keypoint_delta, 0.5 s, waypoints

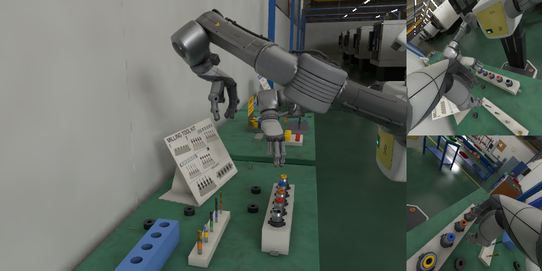R 252 412 1198, 1 100 -6, -1 -6 -100, 32, tips 15 26 134, 26 75 136, 7 75 135, -11 43 71. L 53 201 1004, 0 100 0, -72 0 -70, 32, tips 15 -27 134, 26 -75 136, 7 -75 135, -11 -43 71. Base. Camera 627, -1 25 97, 100 2 0

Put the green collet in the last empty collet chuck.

R490546680503499507496500499t500498500i500502500m500502500r500500500 L500500501497500496504500502t500500500i500499500m500500500r500500499 B500500500
